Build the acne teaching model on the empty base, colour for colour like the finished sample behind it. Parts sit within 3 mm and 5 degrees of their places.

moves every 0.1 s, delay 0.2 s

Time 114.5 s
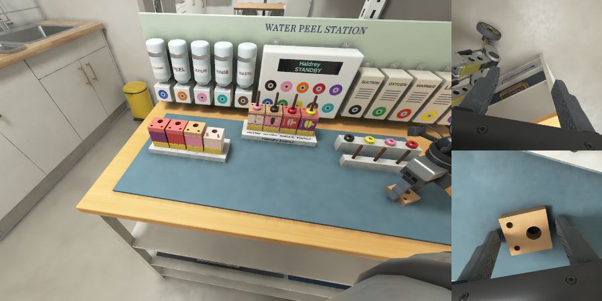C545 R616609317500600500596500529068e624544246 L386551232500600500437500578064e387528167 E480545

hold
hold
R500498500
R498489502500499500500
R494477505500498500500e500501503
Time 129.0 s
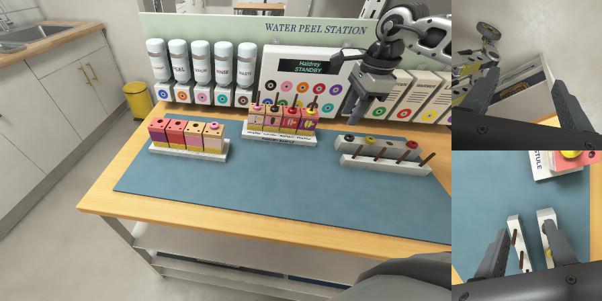C545 R587576355500600500517500599043e614529289 L386551232500600500437500578064e387528167 E480545

R567510499
R565520498
R562530498
R556534499
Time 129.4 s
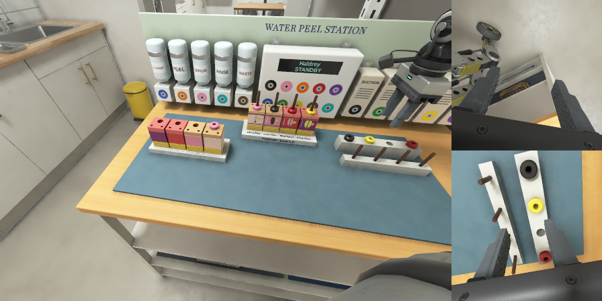C545 R615577355500600500516500599043e617530283 L386551232500600500437500578064e387528167 E480545

R542529500
R527519500
R512509501
hold
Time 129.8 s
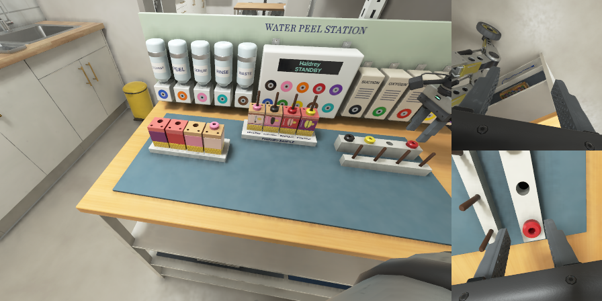C545 R640591353500600499516501599043e616532286 L386551232500600500437500578064e387528167 E480545

hold
hold
R499508501
R499515501
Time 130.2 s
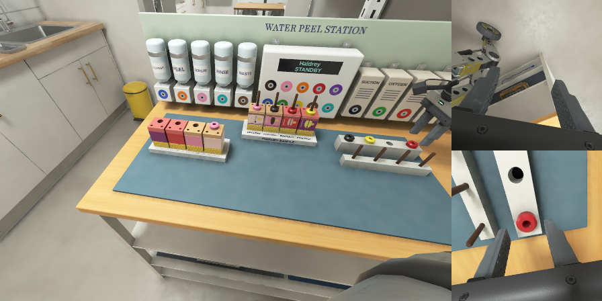C545 R642592353500600500516500599043e616532286 L386551232500600500437500578064e387528167 E480545

R499517500
R500513500
R500507500
R500502500500500500477
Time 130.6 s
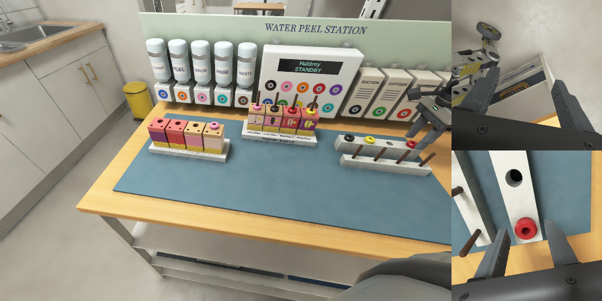C545 R641597354500600500516500599043e615532287 L386551232500600500437500578064e387528167 E480545

hold
hold
R500500500
R500499500
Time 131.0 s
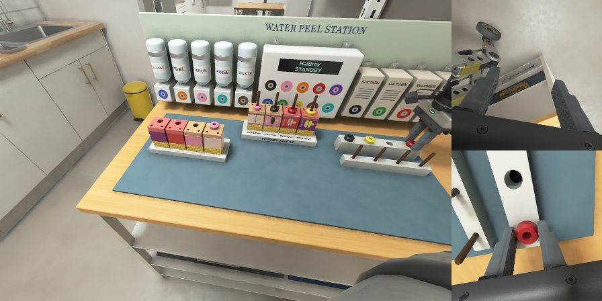C545 R642599354500600500516500599027e615533287 L386551232500600500437500578064e387528167 E480545

R500490500
R499477500500500500490
R497462501
R493452501
R479448501
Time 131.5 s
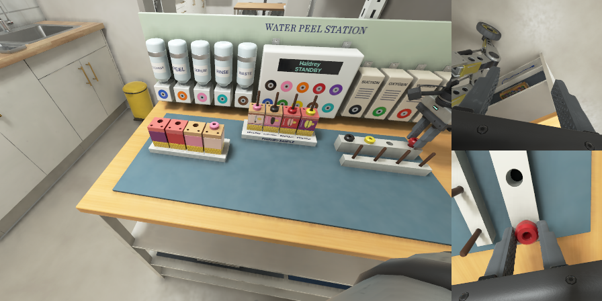C545 R641592354500600500516500599027e616531286 L386551232500600500437500578064e387528167 E480545

R464450501
R449458502500500500500
R440470503
R435484504
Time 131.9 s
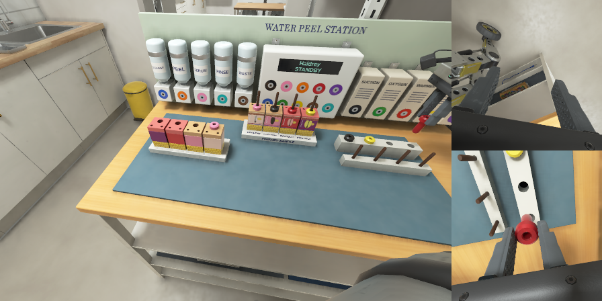C545 R633573354501600500516500599027e617530285 L386551232500600500437500578064e387528167 E480545

R432495504
R431501504
R431502504
R432501504e486494520
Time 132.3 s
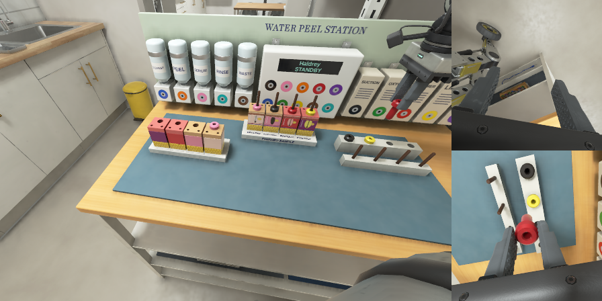C545 R603565356501600500516500599027e615529288 L386551232500600500437500578064e387528167 E480545

R432501504e483492523
R433500503
R433500503
R433500504
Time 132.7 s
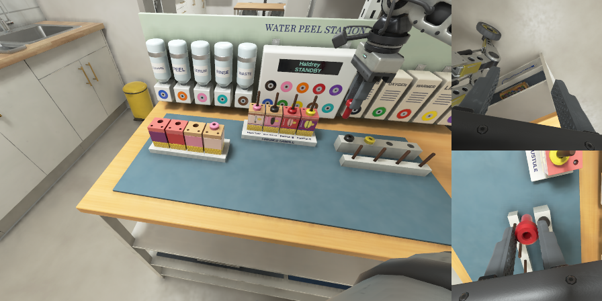C545 R574565358501600500516500599027e608526298 L386551232500600500437500578064e387528167 E480545

R432500504
R432500503
R433500503
R434500504e454493526
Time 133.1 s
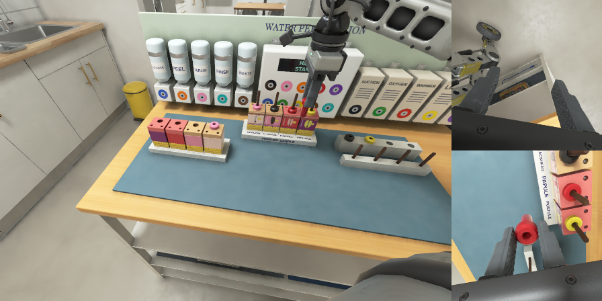C545 R545565359501600500516500599027e593524311 L386551232500600500437500578064e387528167 E480545

R433500504e450491523
R433500504
R433500503
R433500503
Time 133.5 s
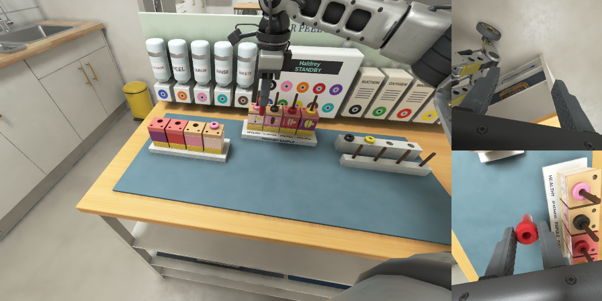C545 R517565361501600500516500599027e572521321 L386551232500600500437500578064e387528167 E480545

R433500504
R433500504501499501500
R434501503
R441507503
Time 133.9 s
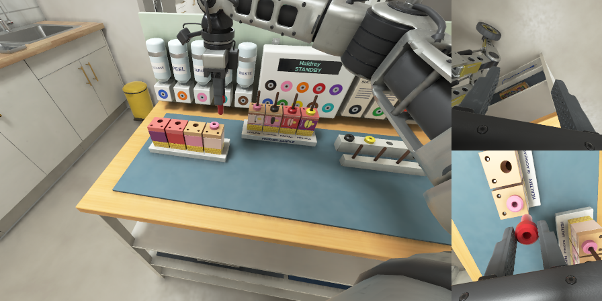C545 R489565362500600499516500599027e545520324 L386551232500600500437500578064e387528167 E480545

R452514503
R470517503
R486515502
R496508502500500500500
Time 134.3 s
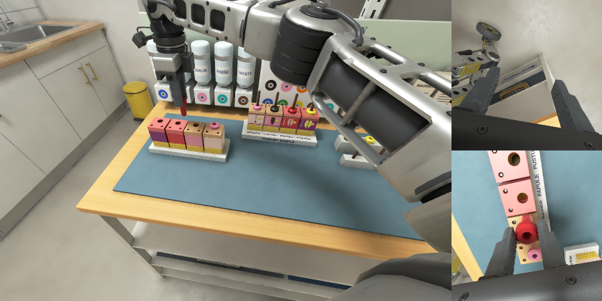C545 R467568363500600500515500599027e524521320 L387551232500600500437500578064e387528167 E480545

hold
hold
hold
R501503500
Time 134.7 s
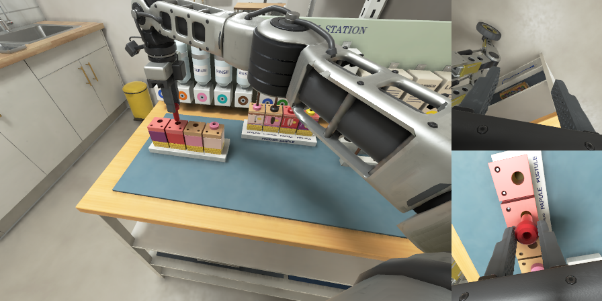C545 R463572364500600500515500599027e518524317 L386551232500600500437500578064e387528167 E480545

R500506499
R500509499
R500509500
R500510501
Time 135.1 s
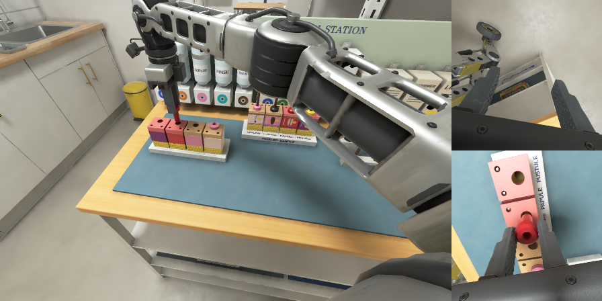C545 R463574363500600500515500599027e519525318 L386551232500600500437500578064e387528167 E480545

R500510500
R500513500
R500515500
R500516500
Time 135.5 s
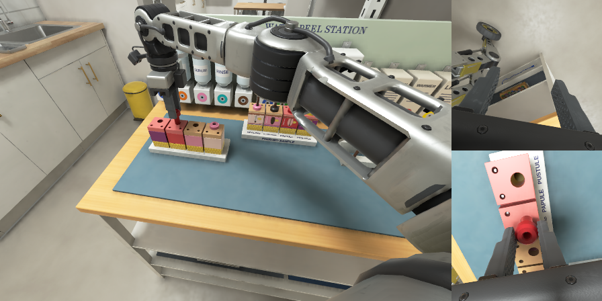C545 R463578363500600500515500599027e520527318 L386551232500600500437500578064e387528167 E480545

R500514500
R500509500
hold
hold
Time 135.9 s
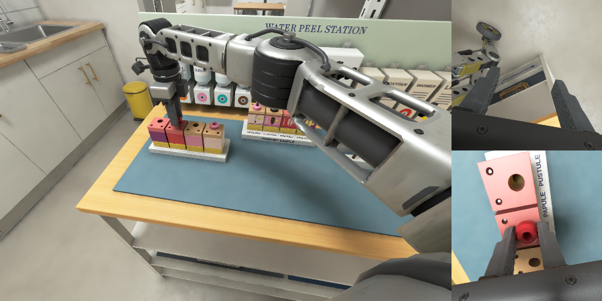C545 R463584363500600500515500599027e520530319 L386551232500600500437500578064e387528167 E480545

R500501500500500500513
R500499500
R501489500
R502478500
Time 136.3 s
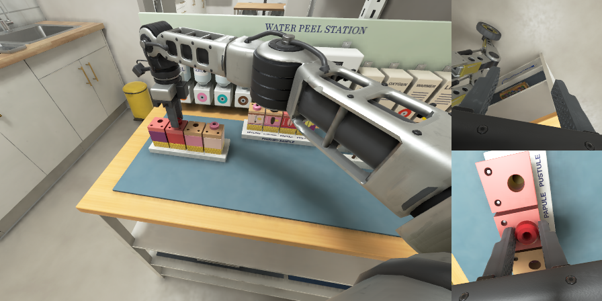C545 R463585363500600500515500599040e520530319 L386551232500600500437500578064e387528167 E480545

R511467500
R524464500500501500500
R543474500500503500500
R557488499500503500503
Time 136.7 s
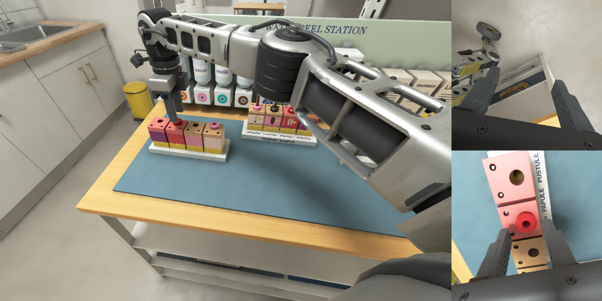C545 R467574363500600500515500599040e527524321 L387551232500600500437500578064e387528167 E480545

R565497500499503500500
R566500499499504500500
R567501499499504500500
R568501499500504500500
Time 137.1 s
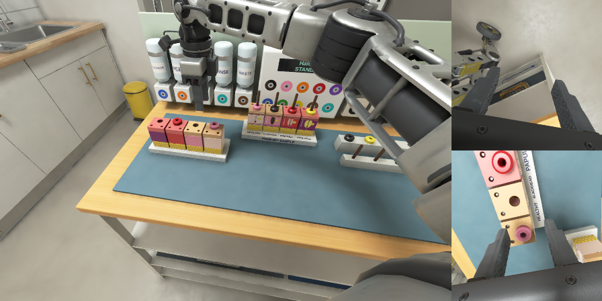C545 R490569363500600500520500598043e554523324 L386551232500600500437500578064e387528167 E480545

R568500499500504500500
R567500499499503499500
R566500500499503499500
R566500500500504500500
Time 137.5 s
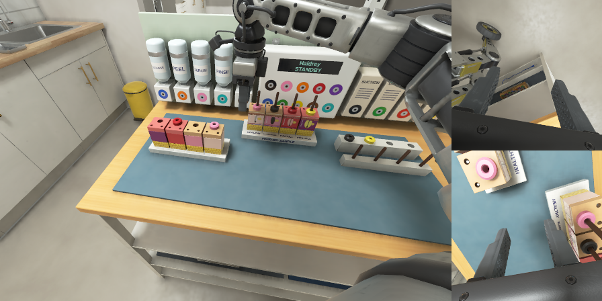C545 R516569363499600501525499597043e574524321 L386551232500600500437500578064e387528167 E480545

R567500499500504500500
R567502499499504500500e538500472
R566508499499504499500
R566515500500503499500
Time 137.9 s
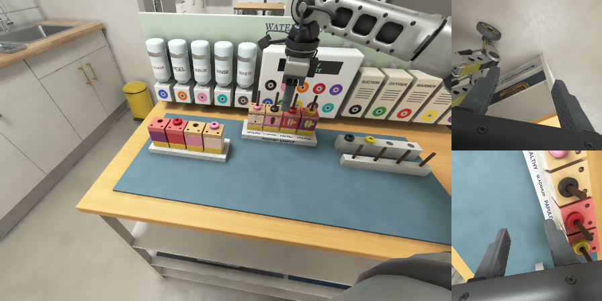C545 R544569362499600501530500595043e594526311 L386551232500600500437500578064e387528167 E480545

R564525500500503500500
R562534500500504500500
R558538500
R554536499500503499500
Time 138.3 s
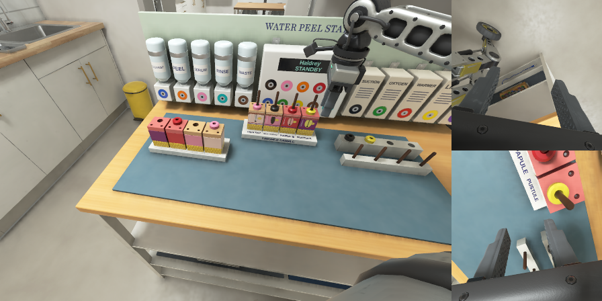C545 R572575362500600500535500594043e607528299 L386550232500600500437500578064e387528167 E480545

R542528499
R527519500500502500500
R512509500
R504502500
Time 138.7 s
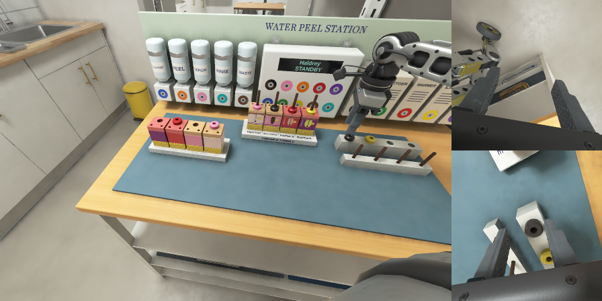C545 R595591362500600500539500592043e612532292 L386550232500600500437500578064e387528167 E480545

hold
hold
hold
hold
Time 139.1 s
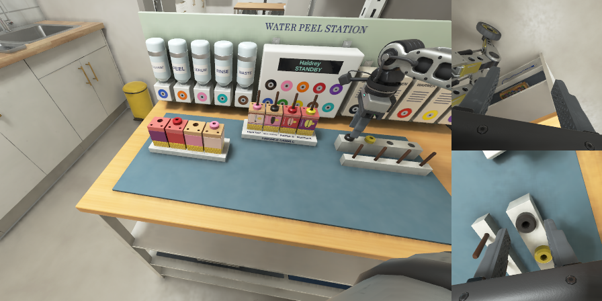C545 R597592362500600500540500592043e613532291 L386550232500600500437500578064e387528167 E480545

R500508500
R500515499
R500516499
R500512500
R500507500
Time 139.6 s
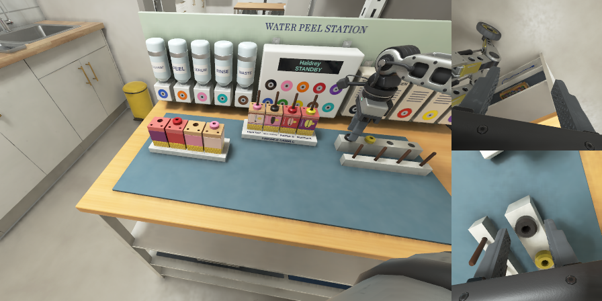C545 R597596361500600500540500592043e613532291 L386550232500600500437500578064e387528167 E480545

R500503500500500500477
hold
hold
hold
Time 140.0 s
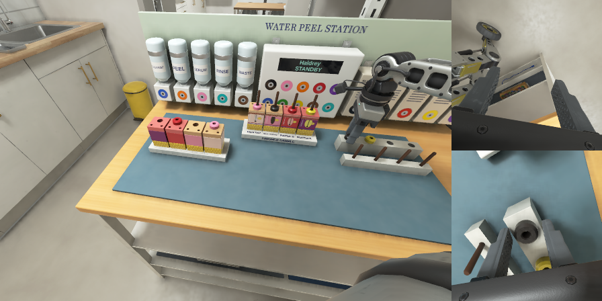C545 R597598361500600500540500592026e612533292 L386550232500600500437500578064e387528167 E480545

R500498500
R500489500
R499478500501500500490
R497464500
R493453500
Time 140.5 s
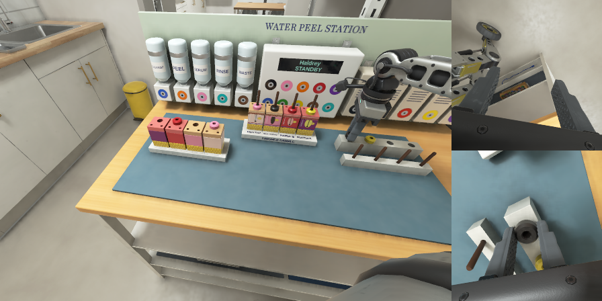C545 R597594361500600500540500592026e613532291 L386550232500600500437500578064e387528167 E480545

R479447500e494488507
R464449499
R450458499
R441471499
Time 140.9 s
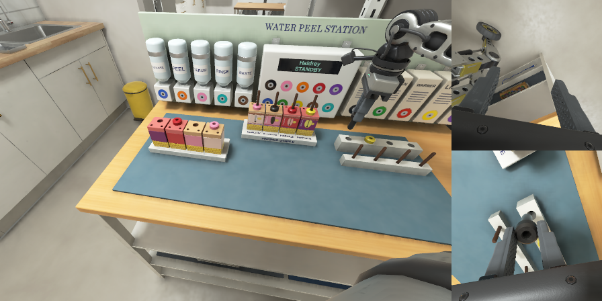C545 R589573361500600501540499592026e611528293 L386551232500600500437500578064e387528167 E480545

R435484500499500500500
R433495500
R433501499
R433501499e469494526
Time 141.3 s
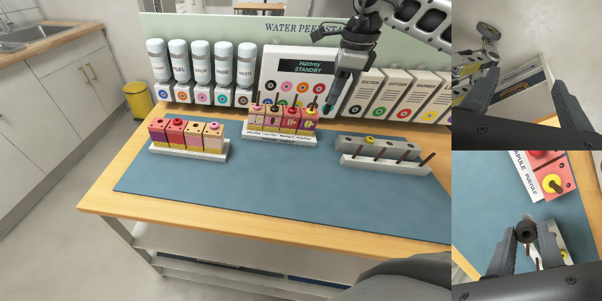C545 R562565361500600500540500592026e603526303 L386551232500600500437500578064e387528167 E480545

R433500500e464491526
R433500500
R434500500
R433500499
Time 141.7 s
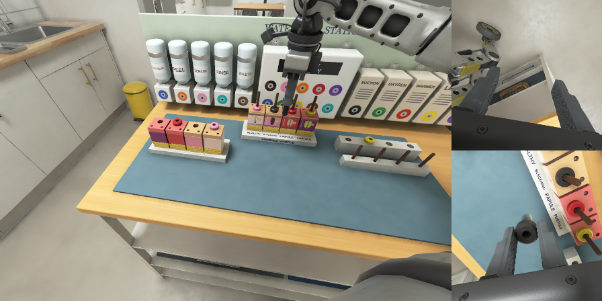C545 R534565361500600500540500592026e587523315 L387551232500600500437500578064e387528167 E480545

R433500499
R433500499
R433500500
R435501500501499500500
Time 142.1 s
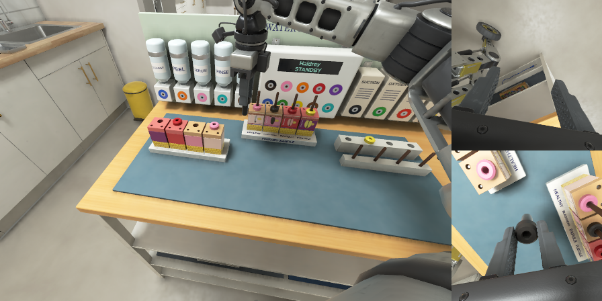C545 R505565361500600500540500592026e565522323 L386551232500600500437500578064e387528167 E480545

R442507500
R453514499
R471517500
R486515500
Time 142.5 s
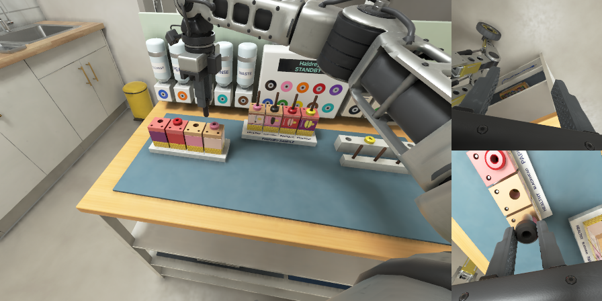C545 R481568361501600500539500592026e542522324 L387551232500600500437500578064e387528167 E480545

R496508501
R499503500
hold
hold
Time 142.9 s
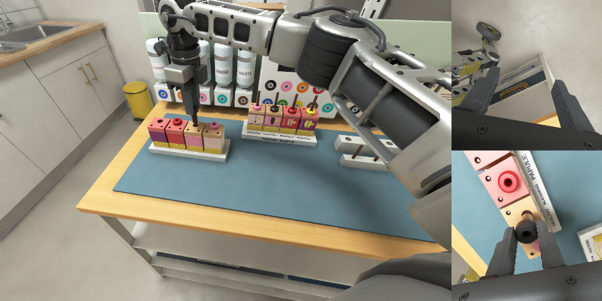C545 R477572361500600500539500592026e539524324 L386551232500600500437500578064e387528167 E480545

R501502500500500501500
R501505500500500502500
R501508500
R500509501
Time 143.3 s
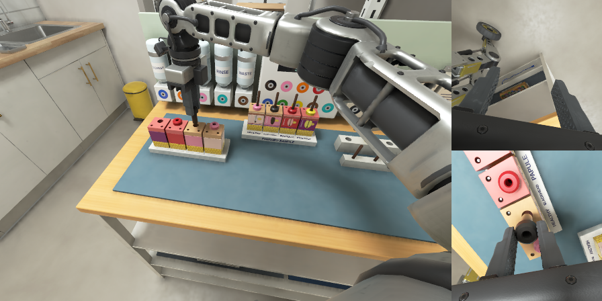C545 R477573361499600500539500592026e540525324 L386551232500600500437500578064e387528167 E480545

R500510500
R500511500
R500513500
R500514500
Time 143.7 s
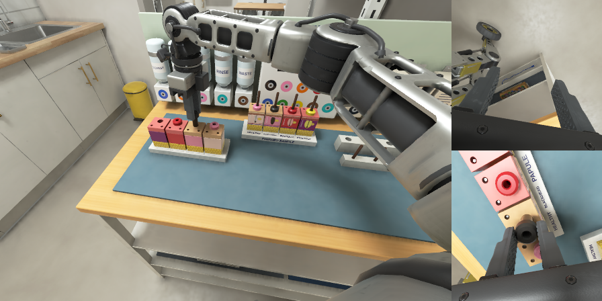C545 R477578361499600500539500592026e540527324 L386551232500600500437500578064e387528167 E480545

R500515500
R500514500
R500509500
hold
